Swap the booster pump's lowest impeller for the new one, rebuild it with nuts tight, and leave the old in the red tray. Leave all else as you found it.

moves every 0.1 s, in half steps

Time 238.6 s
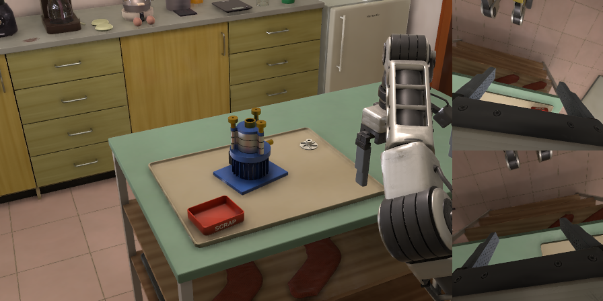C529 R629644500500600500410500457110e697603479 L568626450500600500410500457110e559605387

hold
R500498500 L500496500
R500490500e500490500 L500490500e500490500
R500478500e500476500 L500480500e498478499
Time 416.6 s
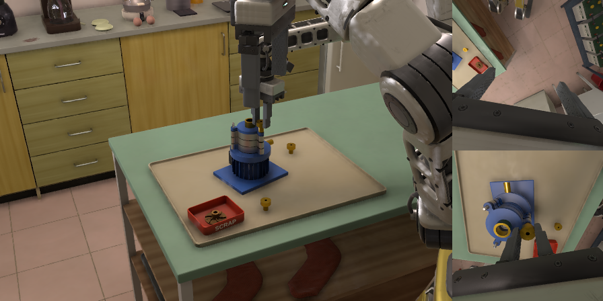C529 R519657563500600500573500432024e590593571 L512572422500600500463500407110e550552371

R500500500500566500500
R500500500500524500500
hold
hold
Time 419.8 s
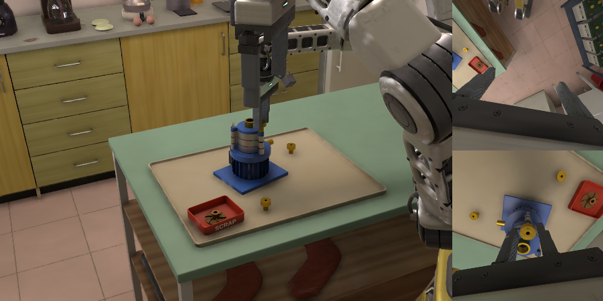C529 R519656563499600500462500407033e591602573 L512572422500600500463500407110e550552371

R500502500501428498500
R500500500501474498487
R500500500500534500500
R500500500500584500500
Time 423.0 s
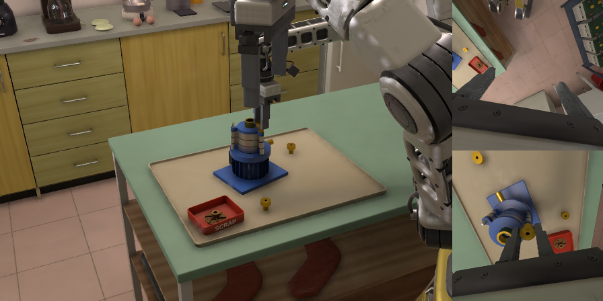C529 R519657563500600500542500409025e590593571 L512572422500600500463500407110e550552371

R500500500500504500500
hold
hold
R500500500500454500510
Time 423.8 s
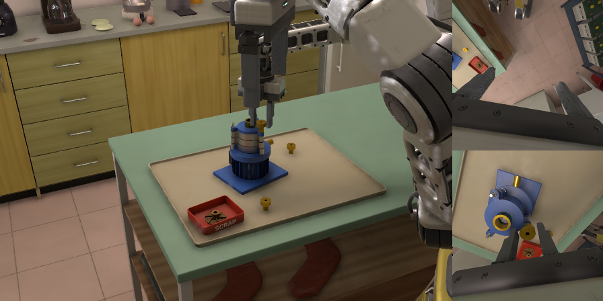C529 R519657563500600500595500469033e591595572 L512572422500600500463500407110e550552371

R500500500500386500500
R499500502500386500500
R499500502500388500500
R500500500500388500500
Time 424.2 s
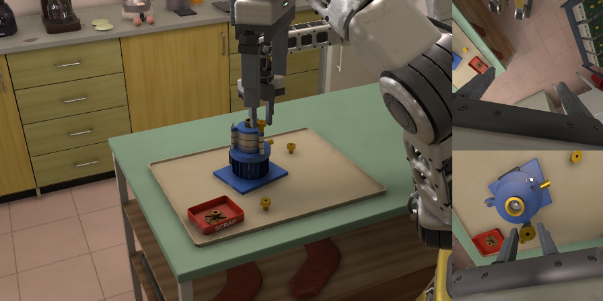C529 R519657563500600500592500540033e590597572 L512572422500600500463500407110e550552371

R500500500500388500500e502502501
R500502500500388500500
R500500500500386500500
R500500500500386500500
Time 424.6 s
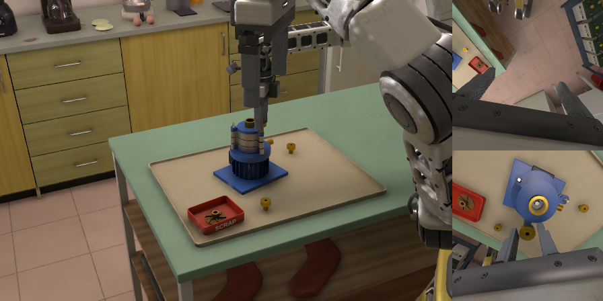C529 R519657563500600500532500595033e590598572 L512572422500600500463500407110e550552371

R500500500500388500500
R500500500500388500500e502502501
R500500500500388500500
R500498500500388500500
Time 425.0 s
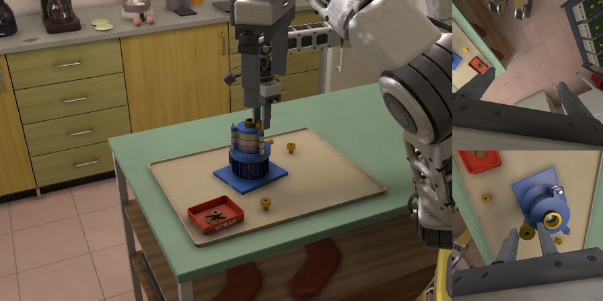C529 R519657563500600500443500582033e591599573 L512572422500600500463500407110e550552371

R500500500500388500500
R500500500500386500500
R501502498500386500500e502502501
R500500500500388500500
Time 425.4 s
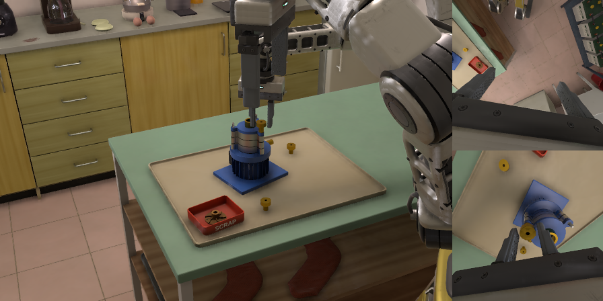C529 R519657563500600500401500513033e591601573 L512572422500600500463500407110e550552371

R500498500500388500500
R500500500500388500500
R500502500500394500500
R500502500500428500500
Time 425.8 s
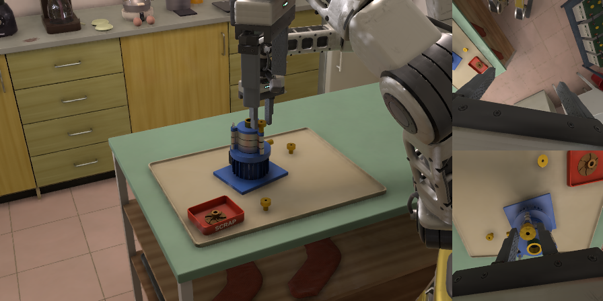C529 R519657563500600500416500446033e591602573 L512572422500600500463500407110e550552371

R500500500500472500486
R500500500500534500500e501488498
R500500500500586500500
R500500500500610500500
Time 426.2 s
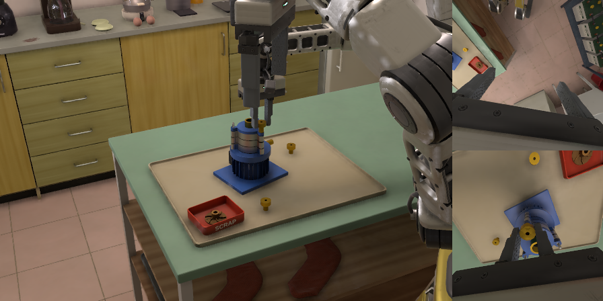C529 R519657563500600500404500471026e591601573 L512572422500600500463500407110e550552371

R500500500498614499500
R500500500498614499500
R500500500500614500490
R500500500500614500500e501490498
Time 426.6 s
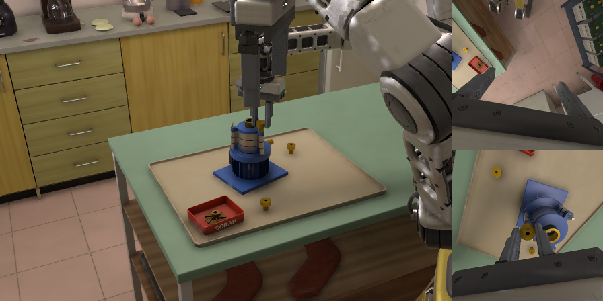C529 R519657563500600500414500551026e591601573 L512572422500600500463500407110e550552371

R500500500500614500500
R500500500500614500500
R500500500500614500500
R500500500500614500500
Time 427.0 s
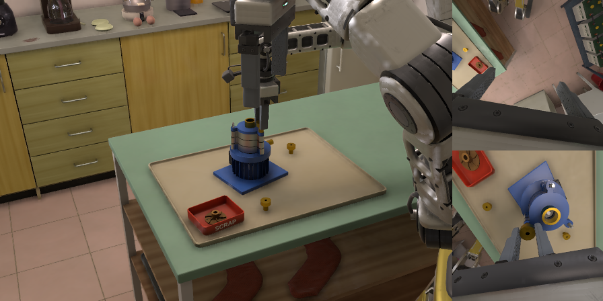C529 R519657563500600500471500596025e591599573 L512572422500600500463500407110e550552371

R500500500500614500500e499490497
R500500500500614500500
R500500500500614500500
R499500502500614500500
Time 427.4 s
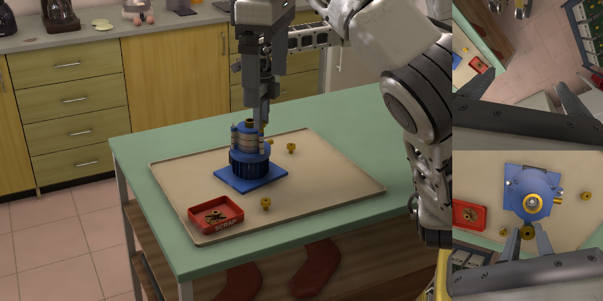C529 R519657563500600500551500586025e591598572 L512572422500600500463500407110e550552371

R499500502500614500500e499490497
R499500502500614500500
R499500502500614500500
R499500502499614502500
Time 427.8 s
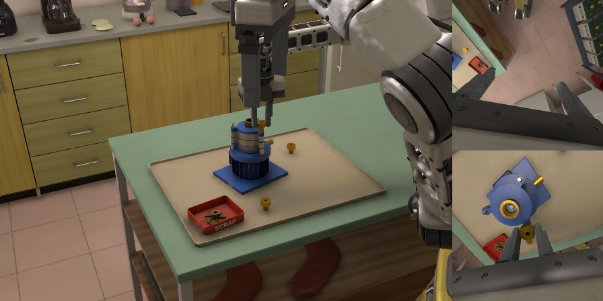C529 R519657563500600500600500509025e590596572 L512572422500600500463500407110e550552371

R500500500499614502500e504486497
R499500502500614500500
R499500502500614500500
R499500502500614500500
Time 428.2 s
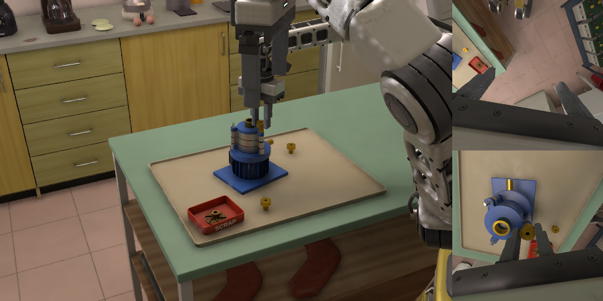C529 R519657563500600500573500432025e590594571 L512572422500600500463500407110e550552371

R500500500500606500500
R500500500500566500500
R500500500500524500500
hold
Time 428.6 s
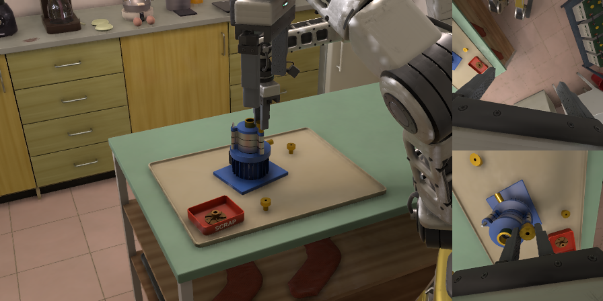C529 R519657563500600500541500409025e590593571 L512572422500600500463500407110e550552371

hold
R500500500500500500512
hold
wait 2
R500496500500498500500
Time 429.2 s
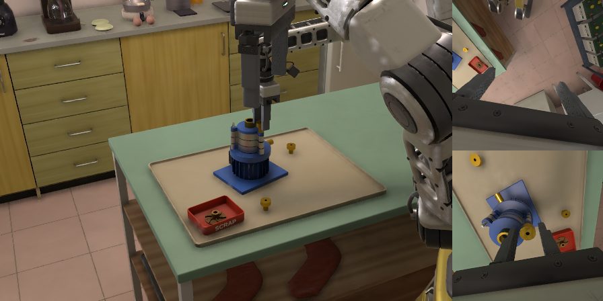C529 R519657563500600500541500409037e590593571 L512572422500600500463500407110e550552371

R500480496500490500500
R501462485500480500500
R502466451500470500500
R502482417500464500500
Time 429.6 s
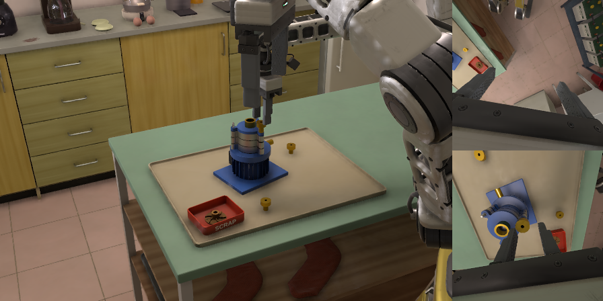C529 R519651559500600500553500415037e590591570 L512572422500600500463500407110e550552371

R500498400500462500500
R500512400500460500500e473488483
R502540412500460500500
R503566428500462500500
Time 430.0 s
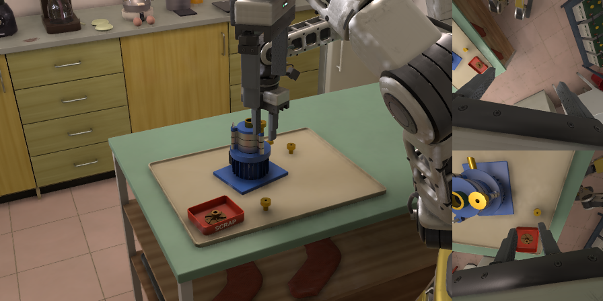C529 R520654538500600500575500434037e585590567 L512572422500600500463500407110e550552371

R502588451500462500500
R500598470500460500500
R500602487498460499500
R500600496498462499500
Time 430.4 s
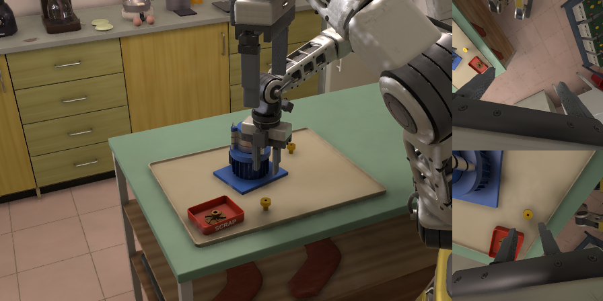C529 R520674531500600500591500458037e579598566 L512572422500600500463500407110e550552371

R500582500499468502500
R500558500499476502500
R500530500500486500500
hold
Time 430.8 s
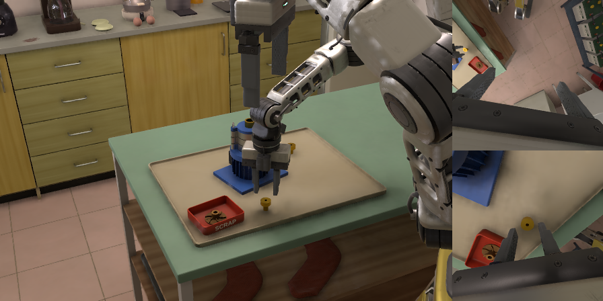C529 R520687530500600500597500475037e576605566 L512572422500600500463500407110e550552371

hold
hold
hold
R500516500e496502498
R498530499e491508495
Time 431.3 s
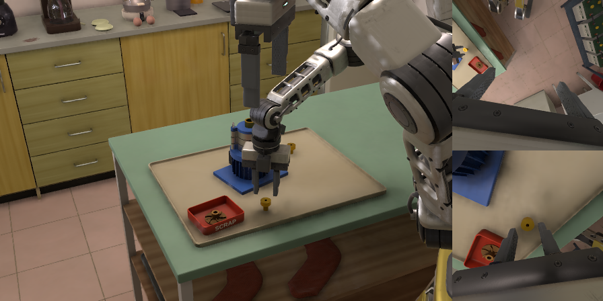C529 R520688530500600500597500476037e576605566 L512572422500600500463500407110e550552371

R500538500
R500534500
R500522500
R500510500
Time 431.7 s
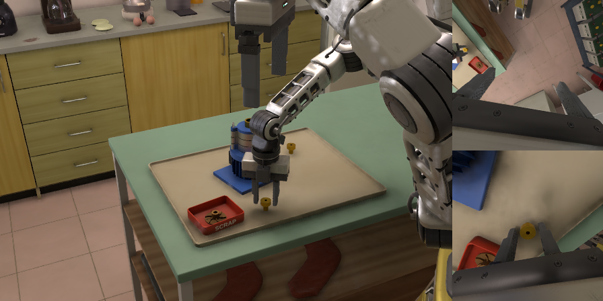C529 R520695530501600500597499476037e574608565 L512572422500600500463500407110e550552371

hold
hold
R500500500500500500482
hold
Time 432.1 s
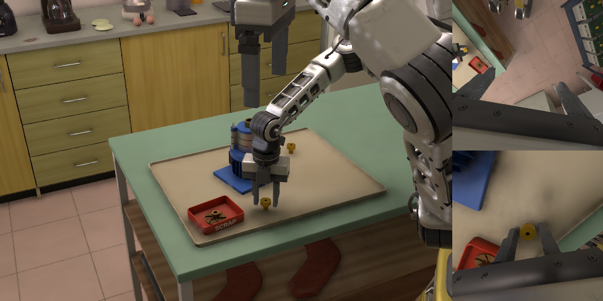C529 R520696530500600500597500476026e574608565 L512572422500600500463500407110e550552371

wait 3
R500500500500500500490
hold
hold
R500478500499490502500
R500452500499480502500
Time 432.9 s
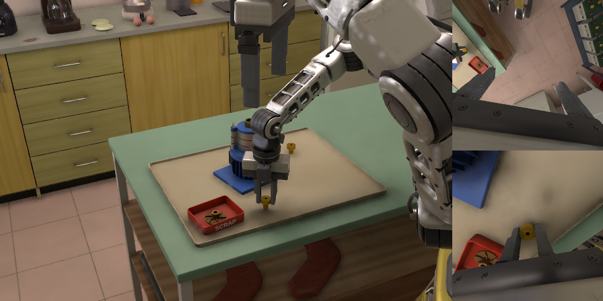C529 R520693530500600500598500481025e575608565 L512572422500600500463500407110e550552371

R500424500500470500500
R498404499501464498500
R499394502500460500500
R498394504500460500500
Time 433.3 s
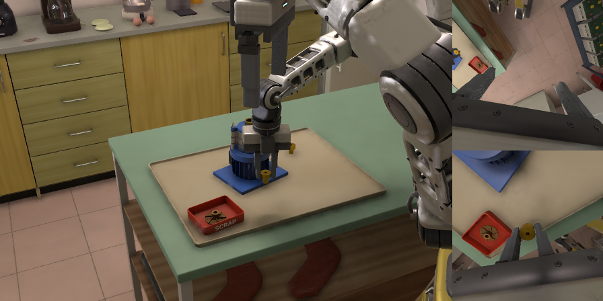C529 R520673531500600500600500508025e579600567 L512572422500600500463500407110e550552371

R497396510500460500500e517456498
R492398519500462500500e515460497
R484406534500462500500e514466496
R477418551500460500500e506480497
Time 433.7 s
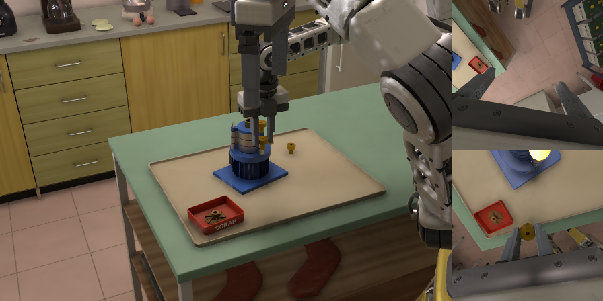C529 R518652536500600500593500536025e583591567 L512572422500600500463500407110e550552371

R468444571500460500500e497494496
R459472587502460501500
R455492594502460501500
R456500597502460501500
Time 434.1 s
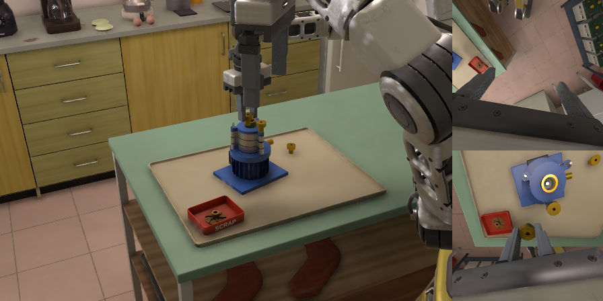C529 R509646554500600499579500561025e581592566 L512572422500600500463500407110e550552371

R456506597502460501500
R460510590502460501500
R472524564502466501500
R484534534502474501500
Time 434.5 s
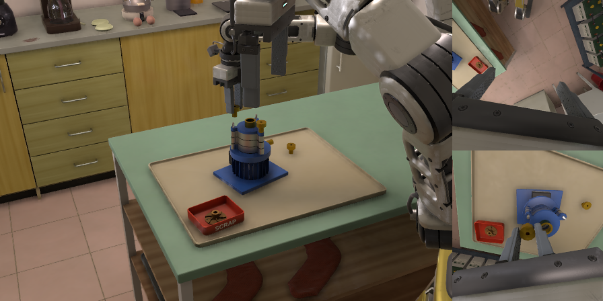C529 R502648569500600499562501578025e574597562 L512572422500600500463500407110e550552371

R492526514502486501500
R498510504
hold
hold
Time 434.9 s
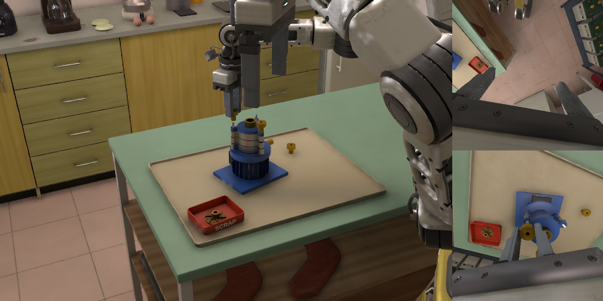C529 R501652571499600500557500582025e573598562 L512572422500600500463500407110e550552371

R498506499
R498512499
R499516497
R501516498
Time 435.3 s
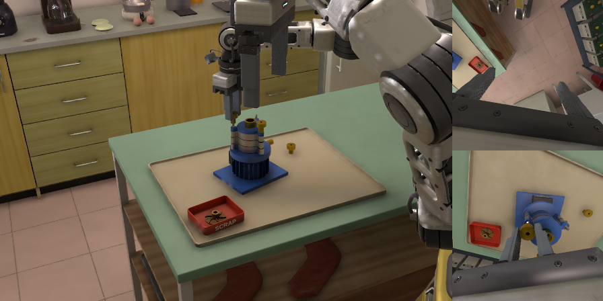C529 R501654571500600500557500582025e573599562 L512572422500600500463500407110e550552371

R500516500
R500514500
R500508500
hold
hold
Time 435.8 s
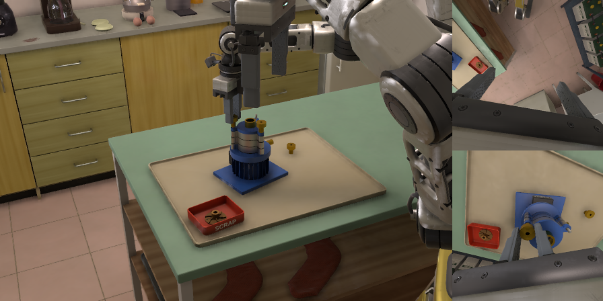C529 R501656571499600500557500582025e573600563 L512572422500600500463500407110e550552371

R500504500498542499500
R500504500498586499500
R500504500500606500500
R500504500500606500500
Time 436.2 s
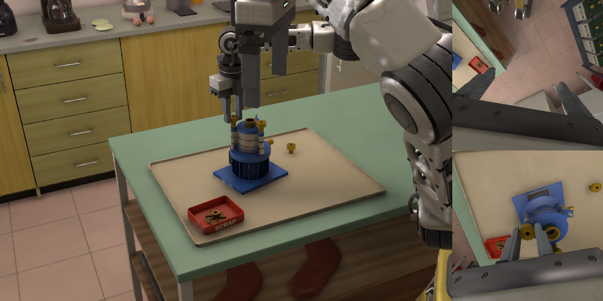C529 R501656571500600500589500545025e573600562 L512572422500600500463500407110e550552371

R500502500500606500500e499490497
R500502500500608500500
R500502500500608500500
R500502500498606499500
